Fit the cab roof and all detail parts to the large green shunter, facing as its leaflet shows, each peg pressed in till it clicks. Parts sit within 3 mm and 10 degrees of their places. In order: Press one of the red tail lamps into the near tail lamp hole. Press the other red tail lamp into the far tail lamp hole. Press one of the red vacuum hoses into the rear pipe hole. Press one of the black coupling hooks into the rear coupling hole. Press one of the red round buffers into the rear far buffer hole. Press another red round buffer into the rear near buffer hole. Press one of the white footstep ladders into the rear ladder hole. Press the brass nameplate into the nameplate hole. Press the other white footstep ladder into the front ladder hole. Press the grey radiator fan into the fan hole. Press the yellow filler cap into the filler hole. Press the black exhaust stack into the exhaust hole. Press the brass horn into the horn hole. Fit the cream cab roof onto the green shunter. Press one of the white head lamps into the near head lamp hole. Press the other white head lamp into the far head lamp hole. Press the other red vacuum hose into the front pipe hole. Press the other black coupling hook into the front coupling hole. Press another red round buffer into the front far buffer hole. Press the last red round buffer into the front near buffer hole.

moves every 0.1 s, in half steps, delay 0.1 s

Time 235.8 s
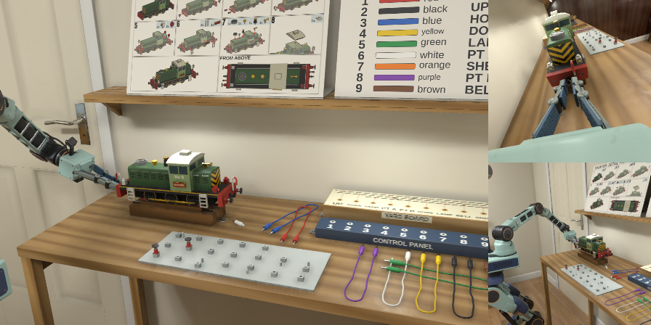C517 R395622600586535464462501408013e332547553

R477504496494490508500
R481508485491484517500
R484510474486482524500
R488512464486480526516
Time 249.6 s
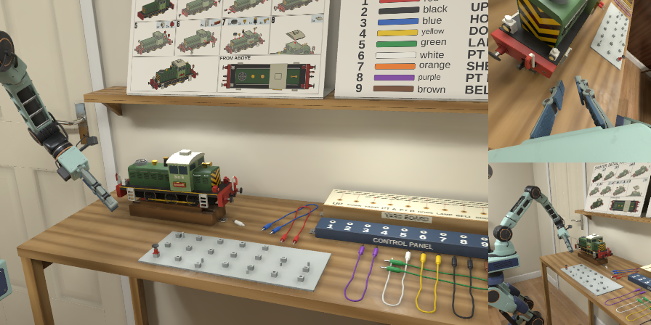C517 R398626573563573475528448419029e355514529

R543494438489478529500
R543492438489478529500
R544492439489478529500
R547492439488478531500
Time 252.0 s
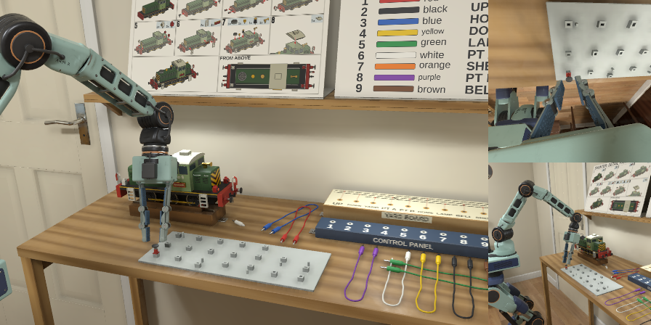C517 R439624518496593465599499487029e392509491

R501524499
R500516500
hold
R500502500
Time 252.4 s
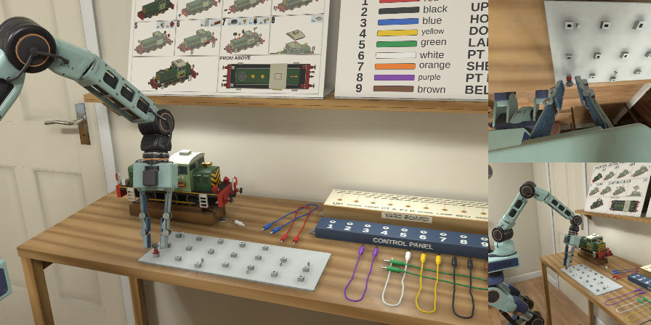C517 R439629518496593464599499487029e394511491

R500500500500500500471
hold
hold
hold
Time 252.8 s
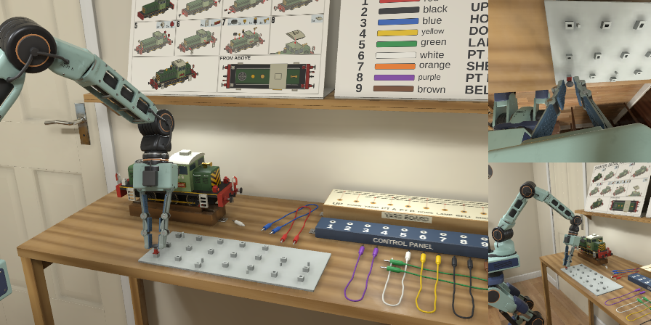C517 R439629518496593464599499487016e394511492

hold
hold
hold
R500496500
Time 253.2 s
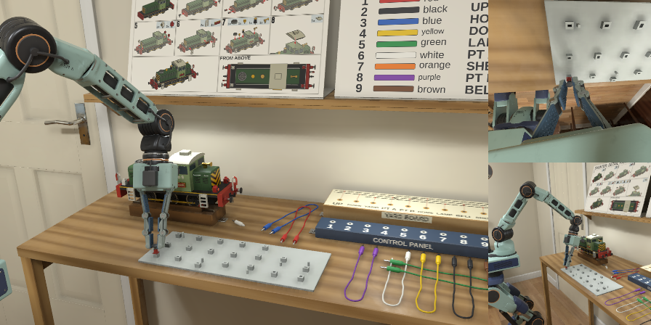C517 R439629518496593464599499487015e394511492

R500490500
R500480500
R500476500
R500484500
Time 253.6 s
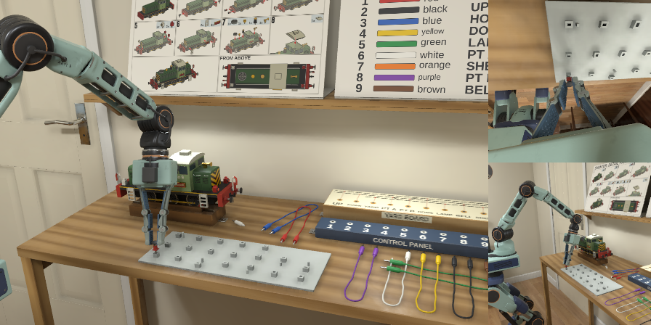C517 R439625518496593464599499487015e392509491

hold
hold
R494492508503506492500
R487484518506512483500
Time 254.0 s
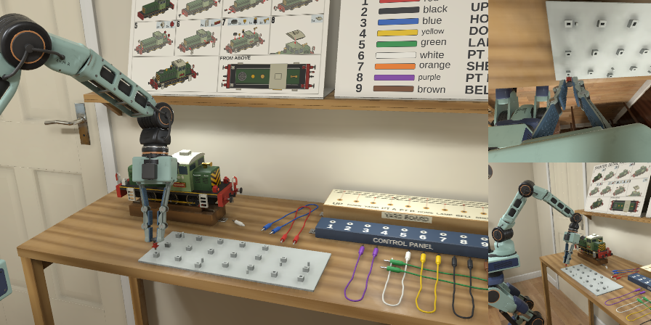C517 R439624518497594465599497485015e391508491

R476482528509516478500
R471486536511520476500
R465490544511522473500
R460494548511522471500
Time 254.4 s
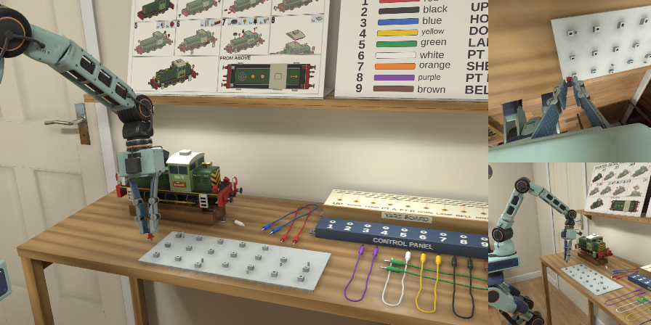C517 R433621524508595471595483472015e383503491

R460496548511522471500
R460498551512522472500
R460500551512522472500
R457502551512522472500
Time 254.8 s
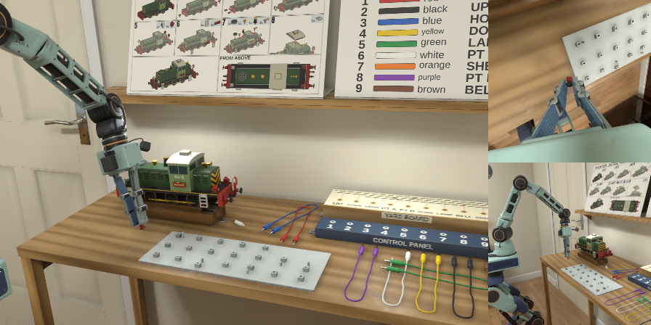C517 R425620535525594476583467455015e373499494

R456500552512522472500
R457500551512522472500e478504532
R459502552511524471500e480508538
R459502552511524471500e479514545
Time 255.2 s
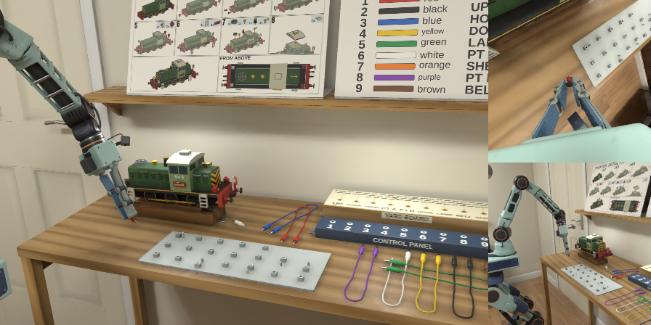C517 R415620547541589479566455439015e366499500

R456502552511522471500
R456502552512522472500
R457502551512522472500
R457500551511522471500
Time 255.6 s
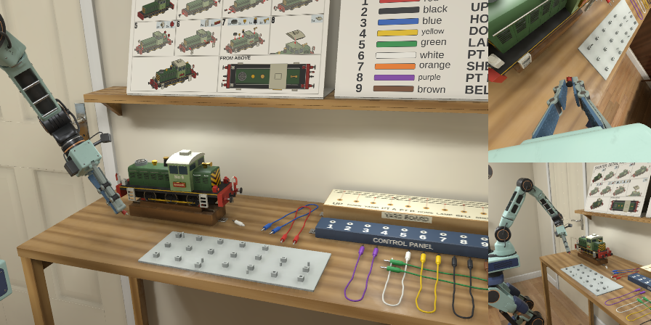C517 R405621559557579477541449424015e359504514

R459500552512522469500
R459502552512522469500
R459502552511522471500
R457502554511522471500
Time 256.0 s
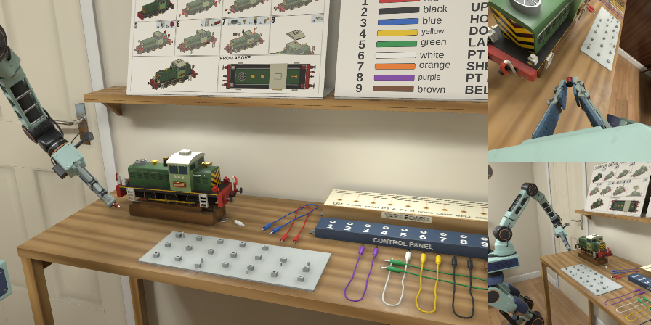C517 R395621571569567473515449415015e352513528

R460502554514520471500
R464502553512520469500e464562561
R467502553512520469500
R476502553512520469500
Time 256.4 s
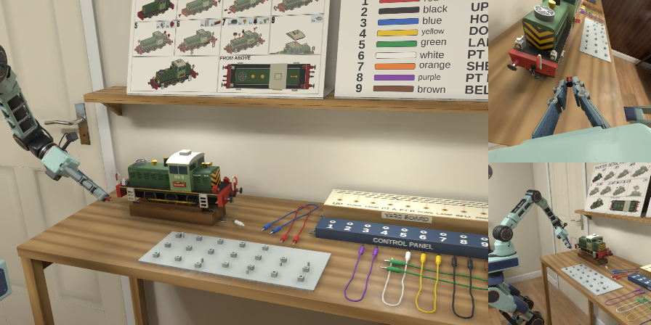C517 R388621581577555467493455411015e346522539

R487500551512520469500
R499500545511518471500
R510500534511514473500
R513500523509510478500
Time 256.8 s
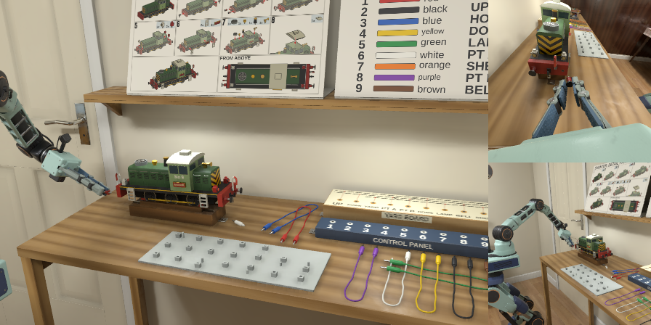C517 R386621592582539458469469410015e337542551

R512500513506508483500
R512500507505506490500
R508500503502502496500
hold
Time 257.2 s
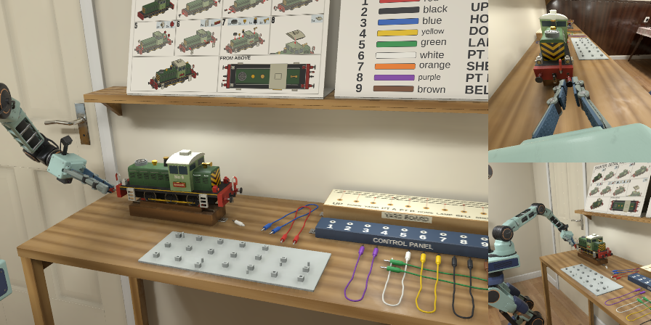C517 R388621594583534456462475411015e337547554

hold
R506500497501500499500
R511500495
R514500495
